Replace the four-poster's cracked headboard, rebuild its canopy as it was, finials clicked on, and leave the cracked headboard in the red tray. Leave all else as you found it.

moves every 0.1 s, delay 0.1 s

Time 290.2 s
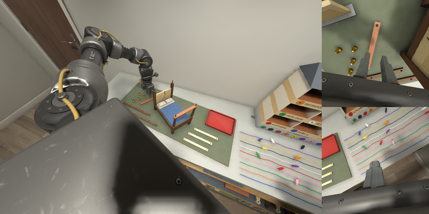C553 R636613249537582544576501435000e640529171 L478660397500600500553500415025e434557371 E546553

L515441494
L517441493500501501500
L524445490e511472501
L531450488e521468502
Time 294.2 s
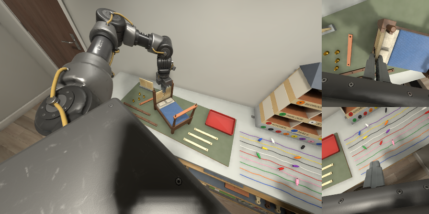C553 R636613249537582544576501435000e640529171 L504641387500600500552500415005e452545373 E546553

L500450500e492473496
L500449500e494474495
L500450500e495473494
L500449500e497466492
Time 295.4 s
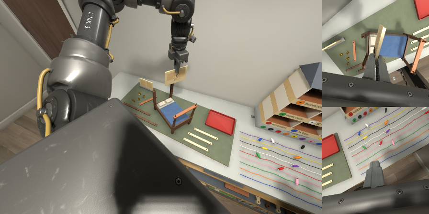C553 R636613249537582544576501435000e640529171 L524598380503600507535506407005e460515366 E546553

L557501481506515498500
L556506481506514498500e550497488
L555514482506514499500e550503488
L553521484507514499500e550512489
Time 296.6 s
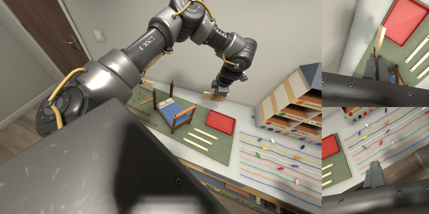C553 R636613249537582544576501435000e640529171 L581626362515595528480531407005e516530352 E546553

L541540488508514502500e535542473
L540540488508513502500e534544469
Re500500500 L539540488508511501500e531547467
L537539489506509500500e525549467
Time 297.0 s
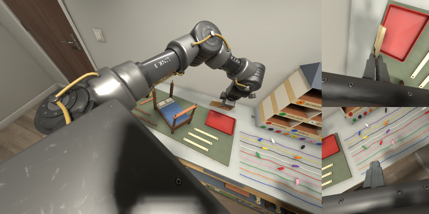C553 R636613249537582544576501435000e640529171 L597642357518592535463539416005e531545341 E546553

L526532492504505500500e519543472
L515523496502502500500
L505512500
hold
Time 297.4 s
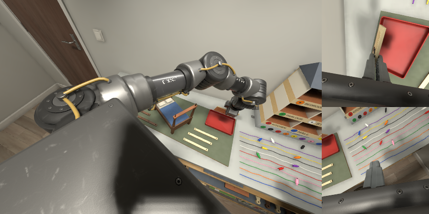C553 R636613249537582544576501435000e640529171 L607653354520591537457542420005e538561329 E546553

hold
hold
hold
L500508499
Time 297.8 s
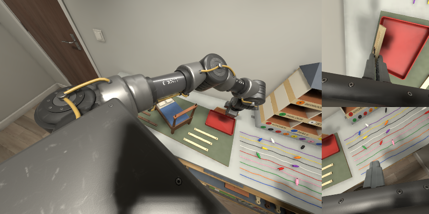C553 R636613249537582544576501435000e640529171 L607654354520591538457542420005e539563329 E546553

L500517499
L500521499e499521494
L500517500
L499510500
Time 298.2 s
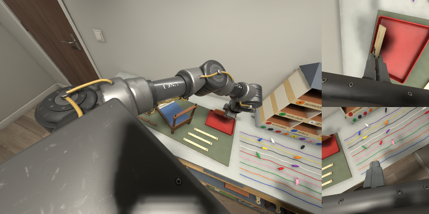C553 R636613249537582544576501435000e640529171 L607660354520591538457542420005e539567327 E546553

hold
hold
hold
hold
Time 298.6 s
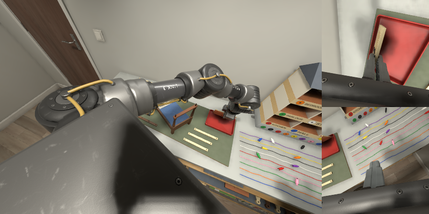C553 R636613249537582544576501435000e640529171 L607662354520591538457542420005e539570326 E546553

L500500500500500500540
hold
L500500500
hold
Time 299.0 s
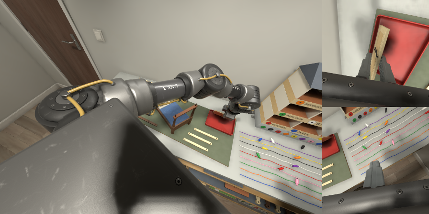C553 R636613249537582544576501435000e640529171 L607662354520591538457542420026e539570326 E546553

hold
hold
L499503498
L496508493
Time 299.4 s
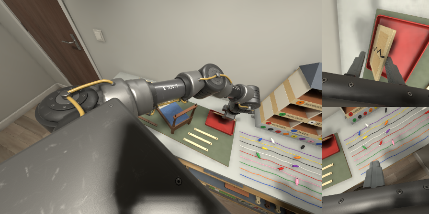C553 R636613249537582544576501435000e640529171 L607662354520591538457542420045e539570326 E546553

L493514488
L491520485
L492522485
L493522487
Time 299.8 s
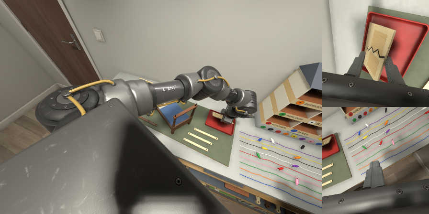C553 R636613249537582544576501435000e640529171 L604668349520591538457542420045e538572327 E546553

L495519490
L496517493
L496514494
L497510494
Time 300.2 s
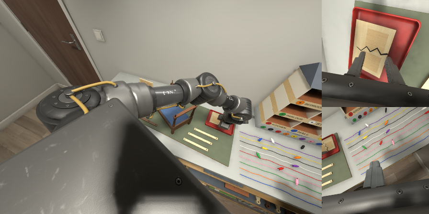C553 R636613249537582544576501435000e640529171 L603675346520591538457542420045e538577325 E546553

L496506494
L496501494
L496495495
L497491495
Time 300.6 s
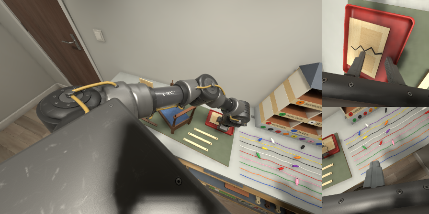C553 R636613249537582544576501435000e640529171 L601677343520590538457543420045e537579325 E546553

L498492496
hold
L500498499
hold
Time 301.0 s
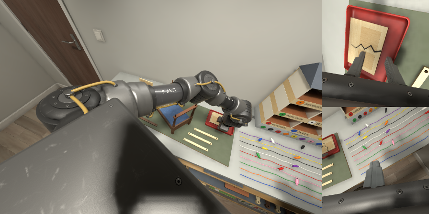C553 R636613249537582544576501435000e640529171 L601674342520591538457543420045e537577327 E546553

hold
L500492500
L499484501499499500480
L494479507498494498500
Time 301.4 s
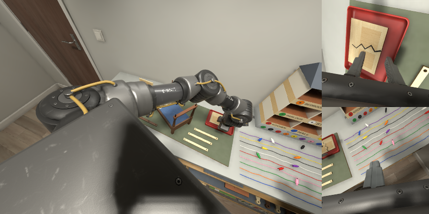C553 R636613249537582544576501435000e640529171 L601673342520591538457542420045e537576327 E546553

L487482513496489496500
L481486521494484495500
L477491526493481494500
L475493529493480494500
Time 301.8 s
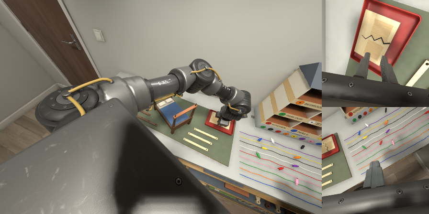C553 R636613249537582544576501435000e640530171 L596666348519592535472539412025e533571335 E546553

L474493529493480494500
L474493529493480495500
L474494529493480495500
L474494528494480495500
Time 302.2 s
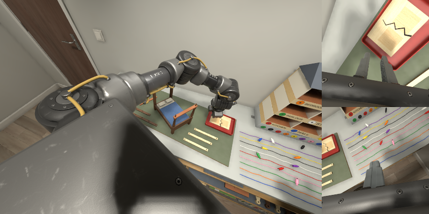C553 R636613249537582544576501435000e640530171 L586663359517593532500532405025e523570347 E546553

L474494528494480495500
L475494528494480495500
L474494529494479495500
L474494528494479495500
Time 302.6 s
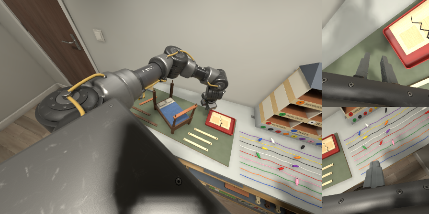C553 R636613249537582544576501435000e640529171 L576661370515595528528523407025e512569356 E546553

L475494528494479496500
L474494529494480496500
L475494528494480496500
L474494528495479496500
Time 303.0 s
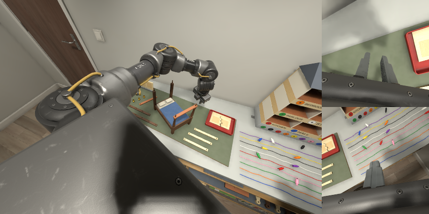C553 R636613249537582544576501435000e640530171 L566659381514596525554514417025e502569362 E546553

L475494528495479497500
L474494528495479497500
L475494528495479497500
L474494529495479497500
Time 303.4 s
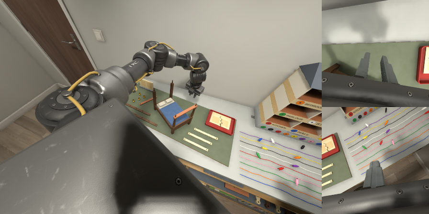C553 R636613249537582544576501435000e640530171 L556657391511597522576506435025e493568366 E546553

L475494528495480497500
L474494528495479497500
L473494527495479497500
L472495526495479498500
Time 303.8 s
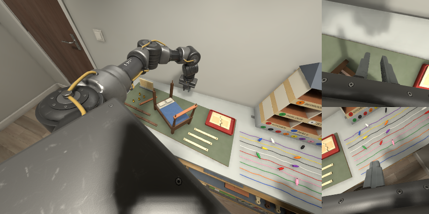C553 R636613249537582544576501435000e640529171 L546654402510598518591498458025e486568369 E546553

L470495525496479498500
L469496522496479498500
L467496521496479498500
L467497519496479499500
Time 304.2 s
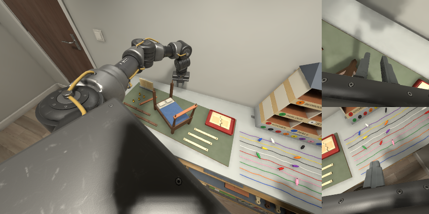C553 R636613249537582544576501435000e640529171 L536653410508599515598494482025e480567370 E546553

L466497518496478499500
L465498515496478499500
L463499514496478499500
L463499512496479499500
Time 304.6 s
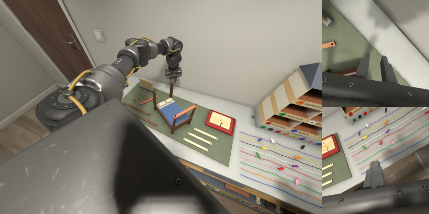C553 R636613249537582544576501435000e640529171 L521652418506599511598492515025e474567372 E546553

L462500511496479499500
L462500511496479500500
L462500510496479500500
L462500510497478500500
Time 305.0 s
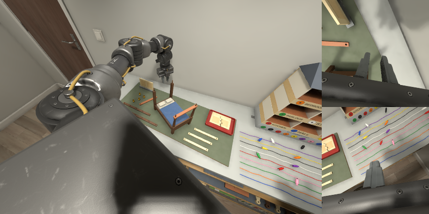C553 R636613249537582544576501435000e640529171 L507652422504600507590493543025e467567372 E546553

L462500510497478500500
L462500510497479501500
L463500510497479501500
L463500510497478501500e498494501
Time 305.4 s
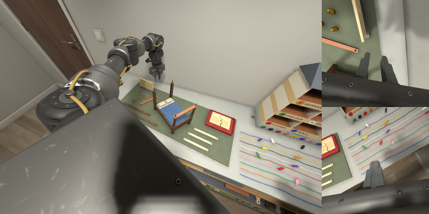C553 R636613249537582544576501435000e640529171 L492652426502600504574495567025e463567373 E546553

L462500510497478501500e503493502
L461501511497481501500e511496500
L462503511498484501500e518505498
L468506510499490501500e516509498
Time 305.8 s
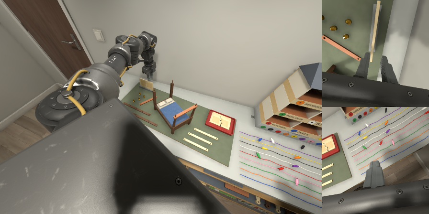C553 R636613249537582544576501435000e640530171 L479652430501600501555499584025e463566373 E546553

L478508507e509510498
L488507504e503507498
L495503501e500503499
hold
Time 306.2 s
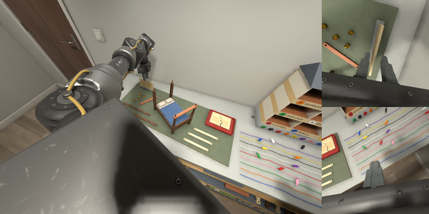C553 R636613249537582544576501435000e640529171 L469654432500600500547500588025e467569372 E546553

hold
hold
L500509500
L500517499
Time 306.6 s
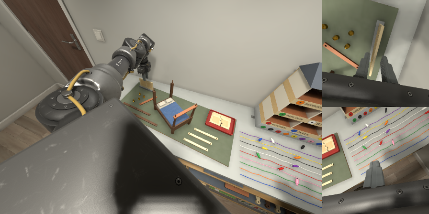C553 R636613249537582544576501435000e640529171 L469654433500600500547500588025e467569372 E546553

L500521499
L501518500
L500511500
hold
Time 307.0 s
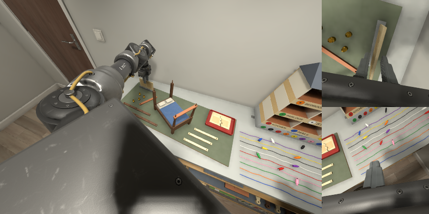C553 R636613249537582544576501435000e640529171 L469662432500600500548500588025e469574371 E546553

hold
L500500500500500500475
hold
hold
hold
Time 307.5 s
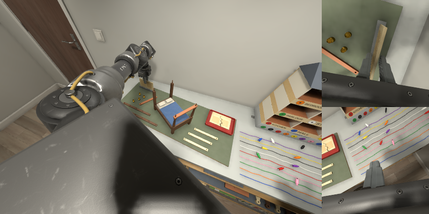C553 R636613249537582544576501435000e640529171 L469662432500600500547500588011e469574371 E546553

hold
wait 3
L500496500
L500491500
L500484500
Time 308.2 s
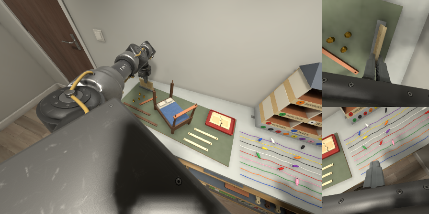C553 R636613249537582544576501435000e640529171 L469662432500600500548500588005e469574371 E546553

L500480499500499500500
L506474495500494500500e482476506
L515468490500488500500e467468507
L525460485500483500500e460463506
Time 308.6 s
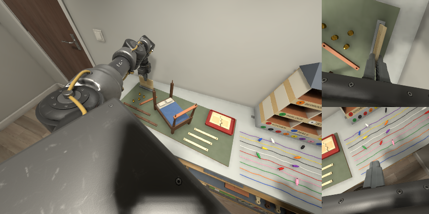C553 R636613249537582544576501435000e640529171 L470655432500600500545500589005e466569372 E546553

L530458481500481500500e468463503
L533460477500480500500e479465501
L534461475499479500500e490465501
L532462472499479500500e493466499
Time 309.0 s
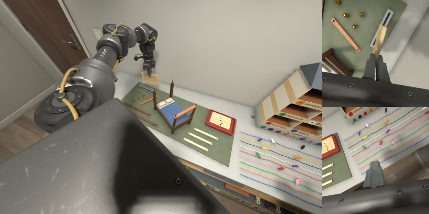C553 R636613249537582544576501435000e641529171 L481640426500600501522499597005e454554374 E546553

L529462470499479500500e496467498
L525463467499479500500e493465496
L523463465499479499500e494465495
L520463462499479499500e494464494
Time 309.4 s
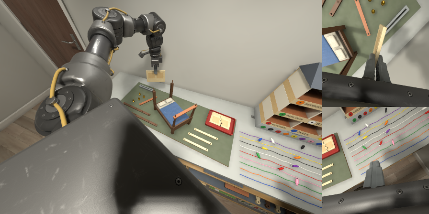C553 R636613249537582544576501435000e640529171 L492626415500600501495499600005e450541373 E546553

L518464460499479500500e495467493
L516464458499479500500e496468492
L515466459499480500500e497469491
L513469463499482500500e500473492
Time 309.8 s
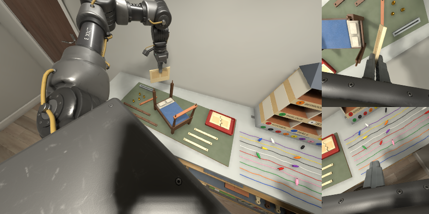C553 R636613249537582544576501435000e640530171 L499612400500600501467499595005e448528370 E546553

L511476470499485500500e501480494
L508485479499490500500
L505494488
L502503495
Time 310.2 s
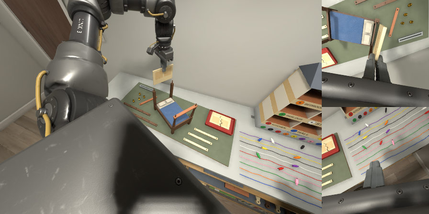C553 R636613249537582544576501435000e640530171 L504602388500600500449500586005e447520368 E546553

L501507498
hold
hold
hold
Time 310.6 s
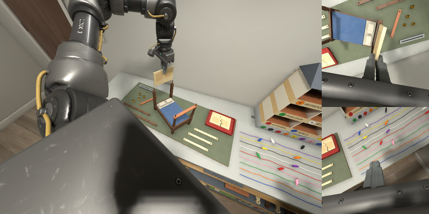C553 R636613249537582544576501435000e640530171 L504604386500600500448500585005e448521368 E546553

L500504501
L500509502500499500500
L500513502
L500514501
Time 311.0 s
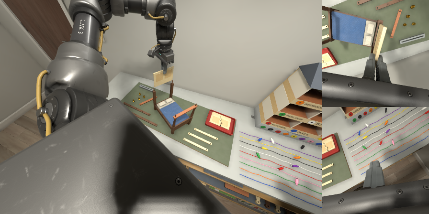C553 R636613249537582544576501435000e640530171 L504605387500600500448500585005e448522369 E546553

L500515500
L500514499
L500509499
hold
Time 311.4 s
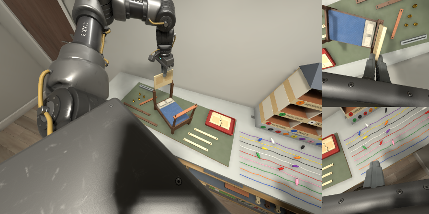C553 R636613249537582544576501435000e640530171 L504611387500600500447500585005e448525369 E546553

hold
hold
L499501500
L499502500500501500500
L500503500
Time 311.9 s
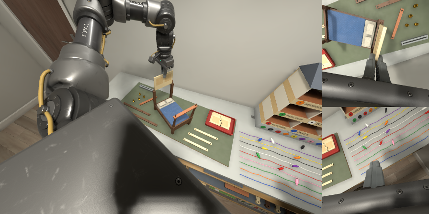C553 R636613249537582544576501435000e640530171 L504612387500600500447500585005e448526370 E546553

L500504500
L500504500
hold
L500501499
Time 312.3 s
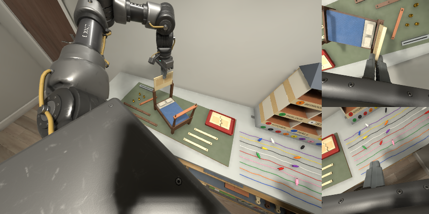C553 R636613249537582544576501435000e640530171 L504614387500600500448500585005e448526370 E546553

hold
hold
hold
L500507500
L500516500
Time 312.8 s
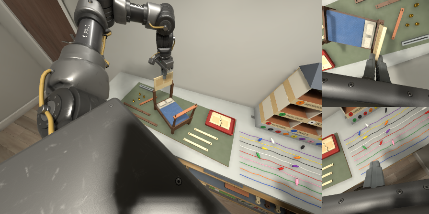C553 R636613249537582544576501435000e640530171 L504614387500600500448500585005e448527370 E546553

L500527500
L500533501e504515504
L500537500e505516504
L500537500e504520504
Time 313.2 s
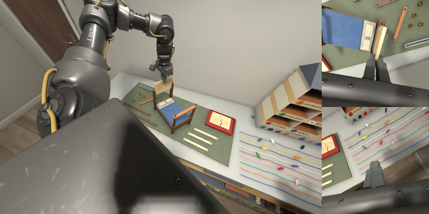C553 R636613249537582544576501435000e640530171 L504624387500600500448500585005e450531371 E546553

L499538499e502527505
L499537500
L500535500
L500532500
